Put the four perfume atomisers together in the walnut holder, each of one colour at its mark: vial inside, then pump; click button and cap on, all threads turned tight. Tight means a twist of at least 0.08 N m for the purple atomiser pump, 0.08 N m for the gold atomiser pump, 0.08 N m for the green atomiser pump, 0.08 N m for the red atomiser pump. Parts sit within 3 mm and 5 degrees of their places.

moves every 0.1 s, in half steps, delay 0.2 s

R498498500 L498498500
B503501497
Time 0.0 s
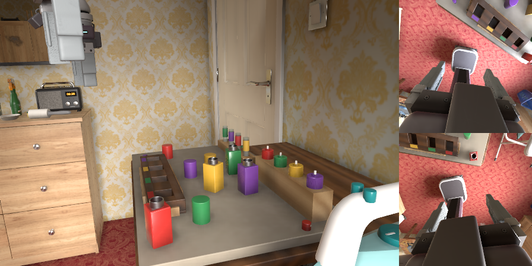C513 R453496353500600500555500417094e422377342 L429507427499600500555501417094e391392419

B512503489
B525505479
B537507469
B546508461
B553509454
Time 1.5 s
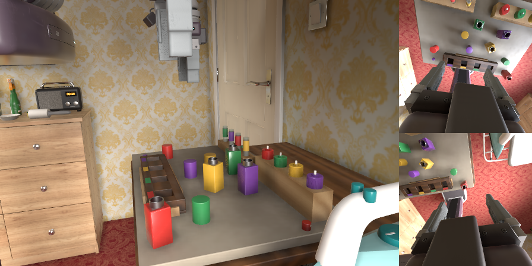C513 R491496354499600500525500403094e457377353 L493507431499600500525501403094e454392436

hold
hold
hold
hold
hold
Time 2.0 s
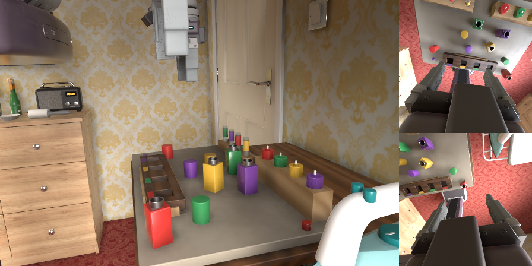C513 R490496353500600500525500403094e457377353 L492507430499600500525501403094e454392436

hold
hold
hold
R500506502e502508500 L500506502e502508500
R498520502e500522500 L498520502e500522500
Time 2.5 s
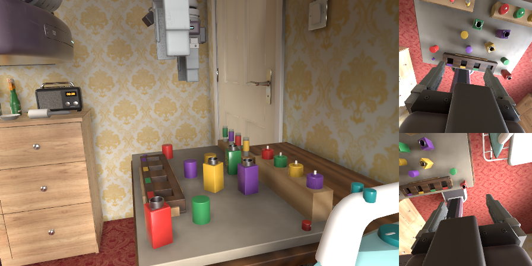C513 R490496353500600500525500403094e457377353 L492507431499600500525501403094e454392436

R496536501e500536500 L498536500e500538500
R496546501e504546499 L498546500e502546500
R498550500e508548500 L496550501e506550499
R498548500e506546501 L496548501e504546499
R498542500e502542500 L498542500e500542500
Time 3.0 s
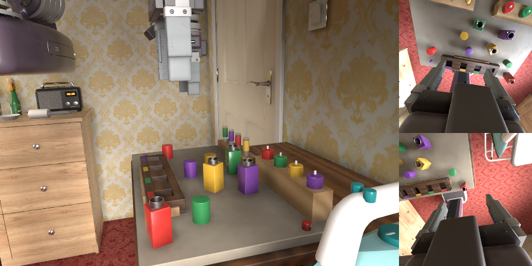C513 R490505353500600500525500403094e458384353 L492516431499600500525501403094e454399436

R498536500e498540500 L498536500e498540500
R496526501e490536500 L498528500e494534501
R496512501e490520500 Le494520501
hold
hold
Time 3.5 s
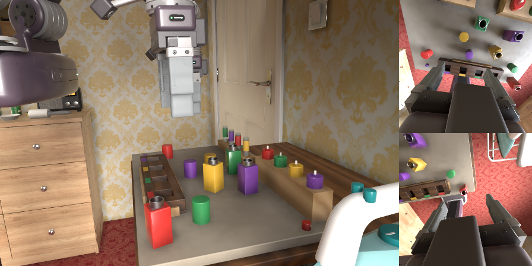C513 R490515353500600500525500403094e458396353 L492526431499600500525501403094e454411436

hold
hold
R486530501500490500460 L490488529
R472562502500478500460 L481478557
R464582504500472500468 L475480583
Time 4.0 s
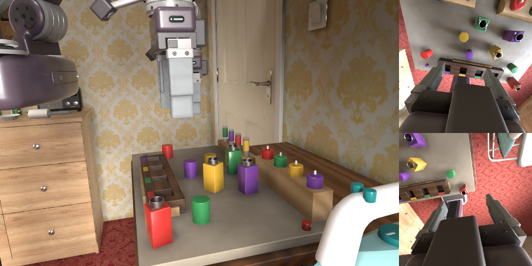C513 R490516353500600500526500403094e457396353 L492526431499600500525501403094e454411436

R462586506500468498500 L472488600
R464582505500470498500 L470492609
R470570502500476498500 L468492611
R482554500 L468492609502500500500
R490538500500496500500 L468492609
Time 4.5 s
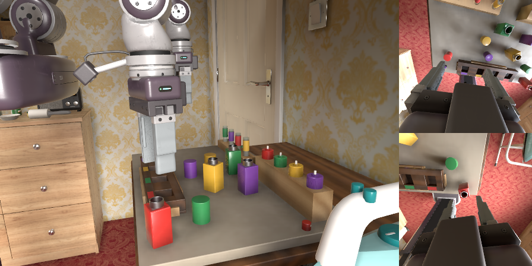C513 R481537354499600500549500413051e472409354 L486522455499600499525499403094e449407449

R496518501 L468492609
R498504500 L467492607
L470492598
L473492587504502499500
L480494568
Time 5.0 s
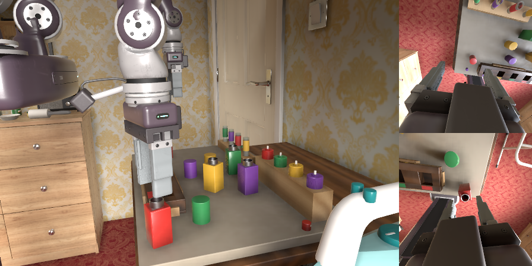C513 R480544354499600500553500415051e478417354 L478520486500600499525499403094e442406467

L486496548
L491498526
hold
L498498500
hold
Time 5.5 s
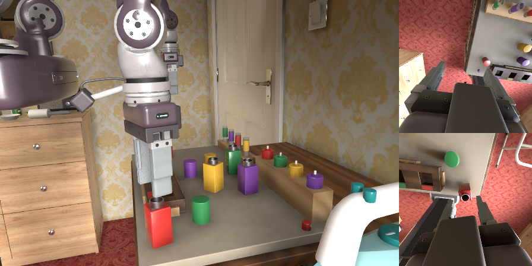C513 R480544354499600500553500415051e478417354 L475519497500600500524500403094e440407473

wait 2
L498498498
R496498499
hold
L498498498
hold
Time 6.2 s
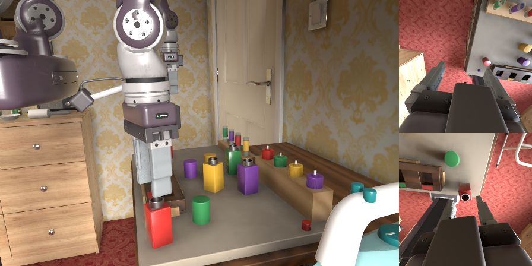C513 R479544354499600500553500415051e478417354 L475519497500600500524500403094e440406473

hold
R502518502500508498500
R505534503500514498500
R502540502500512500500
R500536500
R498530498
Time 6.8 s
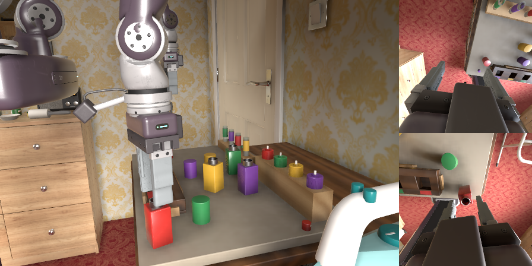C513 R480549354500600500547500412051e480421354 L475519497500600500524500403094e440406473

R498522498
hold
R498502500
hold
R498500500500500500460
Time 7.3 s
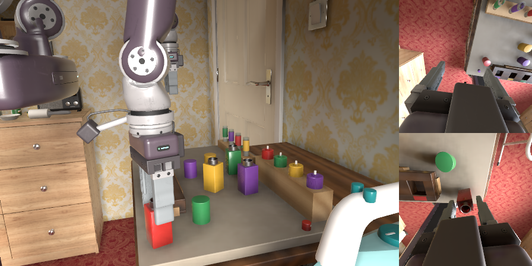C513 R480555354500600500546500411051e485428355 L475519497500600500524500403094e440406473

R500498498500500500460
R500498498500500500464
hold
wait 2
R497470507
R498444519
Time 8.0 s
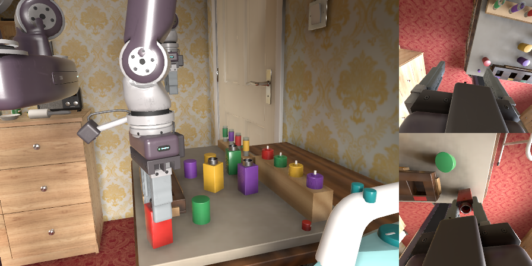C513 R480555354500600500546500411034e485428355 L475519497500600500524500403094e440406473

R495442546502508500500
R494456571502518500500
R494470589500522500500
R492482596500522502500
R492488588502520502500e480492570 Le500502500
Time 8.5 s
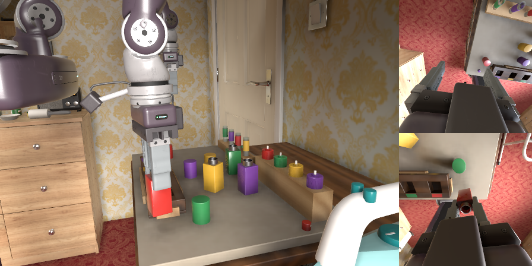C513 R480544366501600500538499408033e475417368 L475519497500600500524500403094e440406473

R496490570502518500500e485494556 Le500504500
R499502545502512500500e491506535
R501516522e502518518
R502514508e506516509
Re508506507
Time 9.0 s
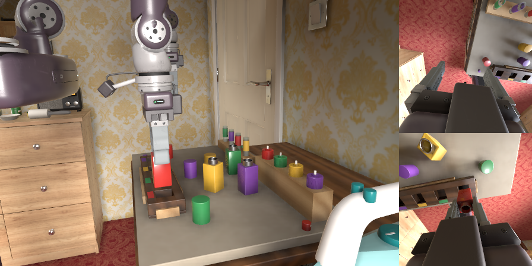C513 R479543383500600499524499403033e473416380 L475519497500600500524500403094e440407472

hold
L498498498
hold
R498498498
hold
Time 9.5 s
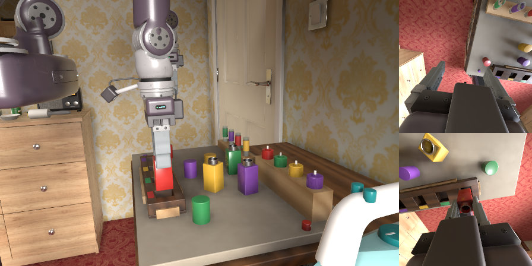C513 R479545384500600500524500403033e474418382 L475519497500600500524500403094e440407472

hold
R499510496
R499522494
R499528496
R499528496
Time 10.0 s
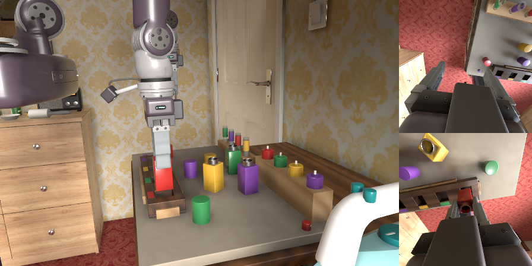C513 R479547384500600500524500403033e475421382 L475519497500600500524500403094e440407472

R500526498
R498524498
hold
R498502498
hold
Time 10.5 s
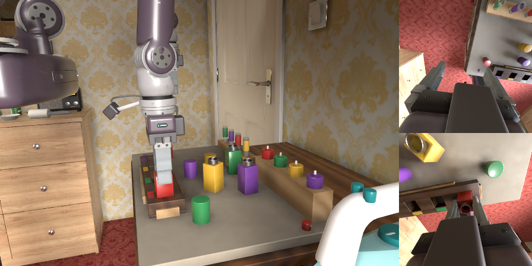C513 R479554384500600500524500403033e479427383 L475519497500600500524500403094e440407472

hold
R500500498500500500517
hold
hold
hold
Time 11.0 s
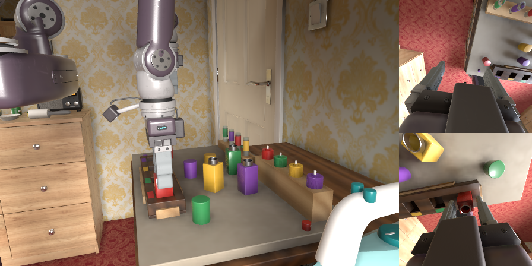C513 R479554384500600500524500403050e479427384 L475519497500600500524500403094e440407472

R498482498
R498454498
R509438506500494500500
R525438519500484500500
R544456534500470500500
R563480546500456500500
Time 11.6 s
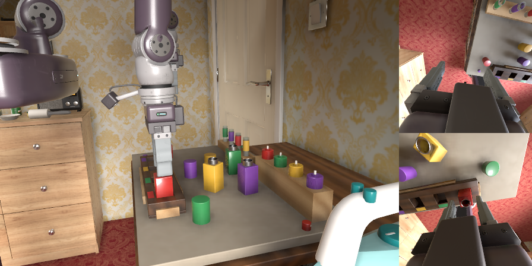C513 R480546384500600500526500403050e475419382 L475519497500600500524500403094e440407472

R575496554500448502500
R575500554500448500500
R566502550500454500500
R551506540500462498500
R534514526502476498500
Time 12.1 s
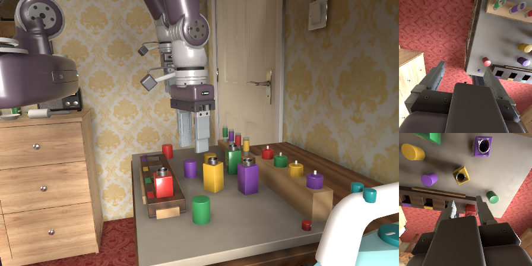C513 R497541397499600500561500421050e475419384 L475519497500600500524500403094e440407472

R515524511502490500500
R504522501
R500510498500500498500
hold
hold
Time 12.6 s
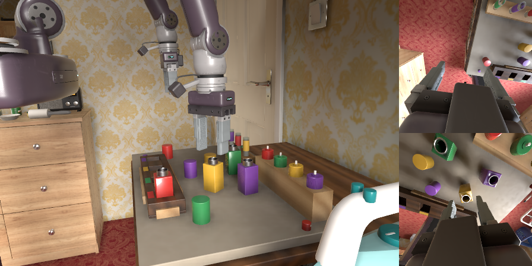C513 R505546403499600500575501434050e480426387 L475519497500600500524500403094e440407472

hold
R500520498
R500542498502498500500
R500544498
R500534498
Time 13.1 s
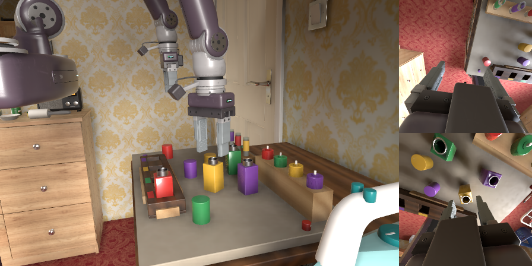C513 R505549403500600500575500434050e481429388 L475519497500600500524500403094e440407472

R498518498
hold
hold
R500498498500500500460
R500498498500500500460
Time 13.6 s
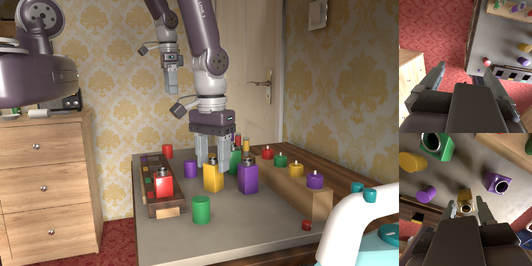C513 R505555403500600500576500434050e483433389 L475519497500600500524500403094e440407472

R500498498500500500460
R498498498500500500490
R498498498500500500490
R498498498500500500490
hold
R500498498
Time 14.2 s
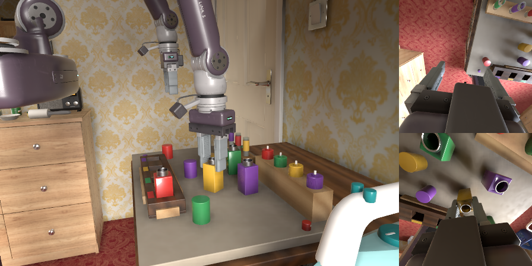C513 R505555403500600500576500434033e483433389 L475519497500600500524500403094e440407472

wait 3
R492468502
R483436506500502500500
R463430516500514500500
R441440529500528500500
R421460541500540502500
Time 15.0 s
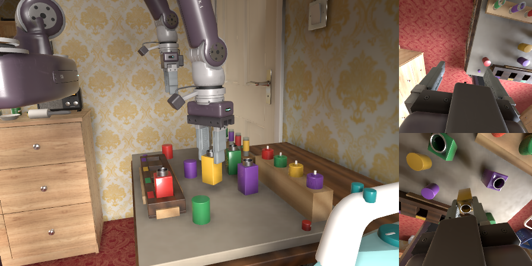C513 R504549404500600500575500434033e480428389 L475519497500600500524500403094e440407472

R408478548500548502500
R402488551500550502500
R404492549500546502500
R417504542502540502500
R433516531502532502500
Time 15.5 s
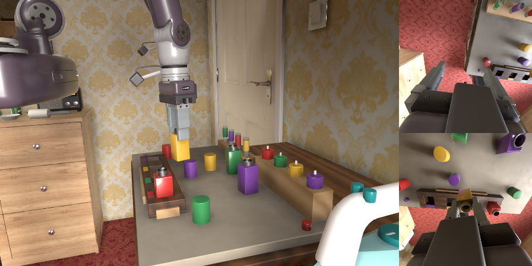C513 R483539415501600500547499411033e465417396 L475519497500600500524500403094e440407472

R461528517500518502500
R483532506500508502500
R496522501
R498506498502500500500
R498498498
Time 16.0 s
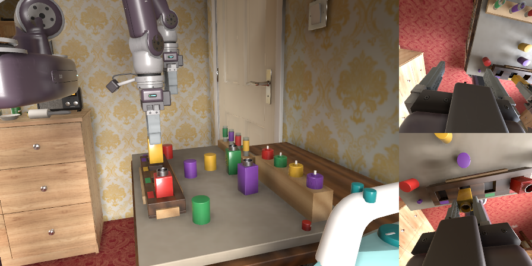C513 R469545422500600499524500403033e458422405 L475519497500600500524500403094e440407472

hold
hold
hold
hold
hold
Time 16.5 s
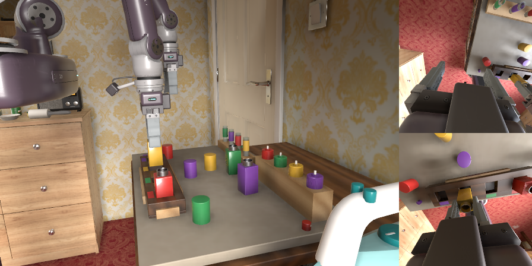C513 R469545422500600500524500403033e458422405 L475519497500600500524500403094e440407472

R499498496
hold
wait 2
R500508498
R500520498
R500526498
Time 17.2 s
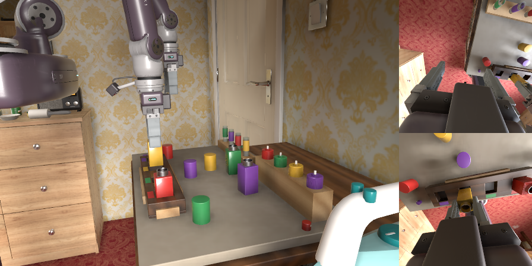C513 R470545422500600500524500403033e458421405 L475519497500600500524500403094e440407472

R498528498
R497526496
R497522496
R499512496
R500502498
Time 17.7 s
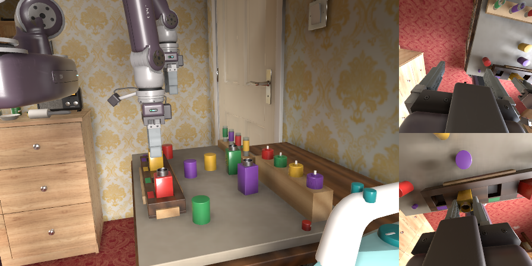C513 R470552422500600500524500403033e460427407 L475519497500600500524500403094e440407472

hold
hold
R500500498500500500517
R500496498
R500468498
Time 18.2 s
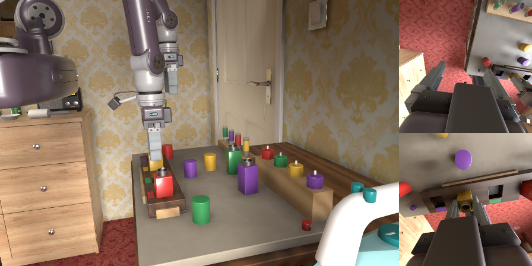C513 R470554422500600500524500403033e460429408 L475519497500600500524500403094e440407472

R506438499
R531434502500502500500
R562446505500504500500
R588470508500506500500
R600492510
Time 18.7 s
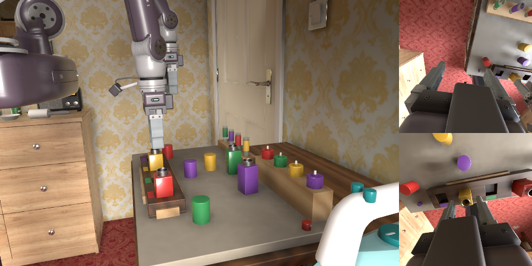C513 R474543423500600501523501403050e461420402 L474519497500600500524500403094e440407472

R604500509498504498500
R602500509500506498500
R600500510500506498500
R598502510500504498500
R588504508500504498500
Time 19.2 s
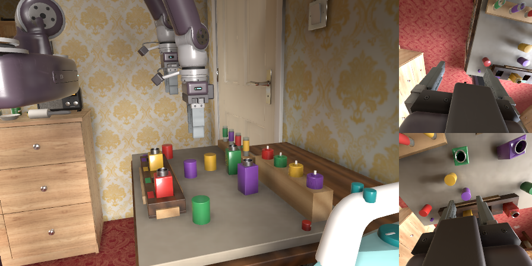C513 R501541426499600500519500402050e473428399 L475519497500600500524500403094e440407472

R571508506502504498500
R542518503
R515526501
R500518498
R498506498
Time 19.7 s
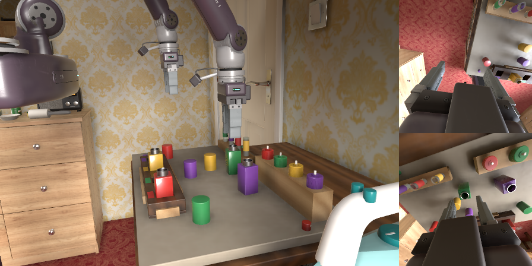C513 R519543428499600500516500401050e480437398 L475519497500600500524500403094e440407472

hold
hold
R500522498
R500542500
R500544500
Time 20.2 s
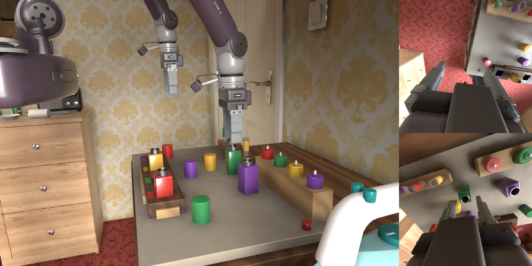C513 R519546428500600500516500401050e481439398 L475519497500600500524500403094e440407472

R500534498
R499520496
hold
hold
R498498498500500500460
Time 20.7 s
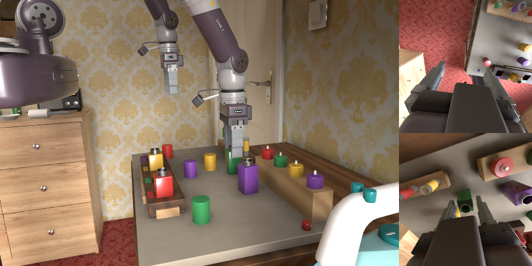C513 R520556429500600500516500401050e483447400 L475519497500600500524500403094e440407472

R498498498500500500460
R500498498500500500460
R500498498500500500490
R500498498500500500490
R498498498500500500490
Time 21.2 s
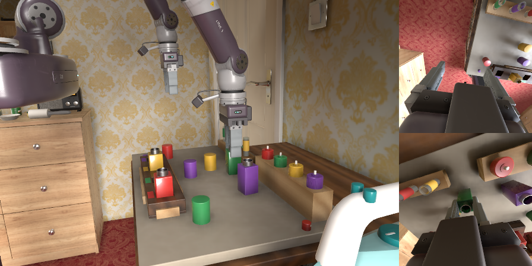C513 R520556429500600500516500401033e483447400 L475519497500600500524500403094e440407472

hold
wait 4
R492466493
R485436489
R465430479500498500500
R444440467500496500500
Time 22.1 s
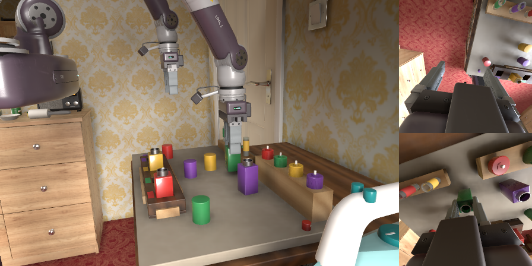C513 R519551428500600500516500401033e482444399 L475519497500600500524500403094e440407472

R423460457500496502500
R411478447498494502500
R404488445498494502500
R402490443498496502500
R402492443498496502500
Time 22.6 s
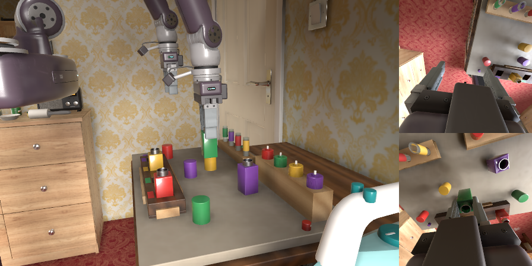C513 R501540418501600501520500402033e474425395 L475519497500600500524500403094e440407472

R404494445500494502500
R416506452
R435518463498496500500e492500510 Le500502500
R461528478
R483530489
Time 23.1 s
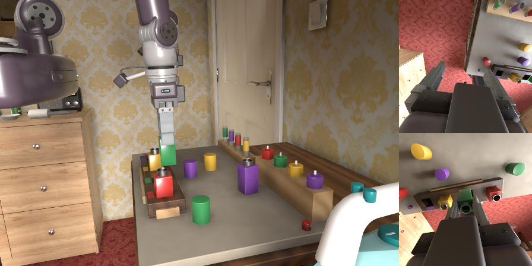C513 R478540405501600501524500403033e464416392 L474519497500600500524500403094e440407472

R495520495
R497506496
hold
R498498498
hold
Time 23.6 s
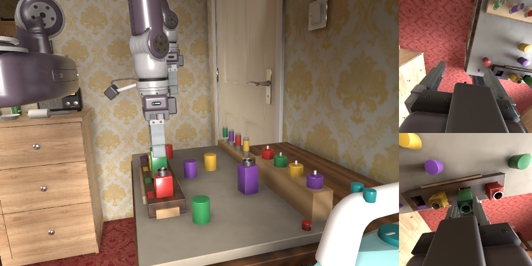C513 R474546403500600500525500403033e466420395 L475519497500600500524500403094e440407472

hold
R500508498
R500518498502502500500
R498526498
R498528498
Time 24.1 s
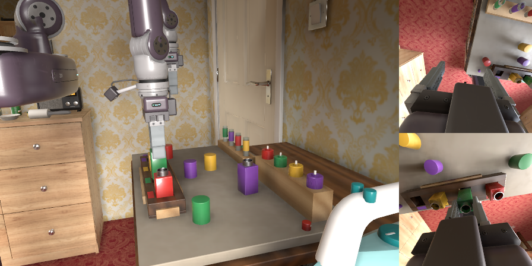C513 R474548403500600500524500403033e467421396 L475519497500600500524500403094e440407472

R500526498e505526503 Le500498500
R500520498e504522501
R498510498e500512500 Le500498500
hold
hold
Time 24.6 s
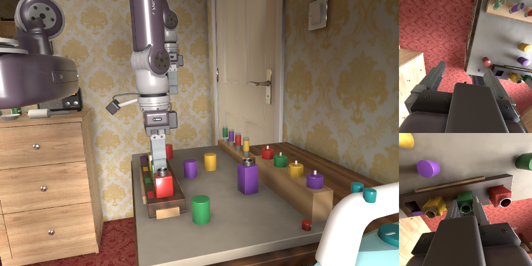C513 R474554403500600500524500403033e468427397 L475519497500600500524500403094e440407472

R498500498500500500517e510500508 Le500502500
R498494498
R498468498e500470498 Le500502500
R504438497e483444477
R527434494500498500500
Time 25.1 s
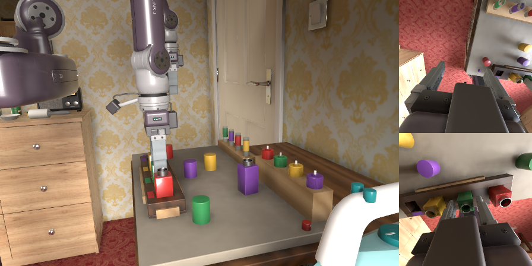C513 R474551403500600500524500403050e468424397 L475519497500600500524500403094e440407472

R555448490500494502500
R583472489500494502500
R599492487500494500500
R605500486500492498500
R606502488500492498500
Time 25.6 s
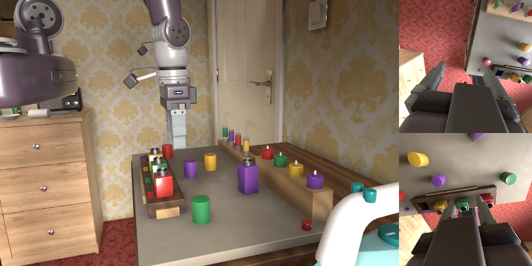C513 R491540402499600501528501404050e472418387 L475519497500600500524500403094e439407472

R605502486498492498500
R603500486500492498500
R592502489500492498500
R574506491500494498500
R543518493
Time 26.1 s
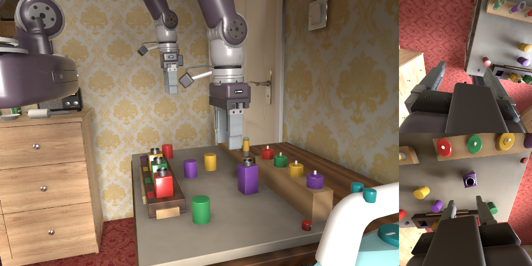C513 R516541399499600501535501406050e482424383 L475519497500600500524500403094e439407472

R516528497
R500520498
hold
hold
hold
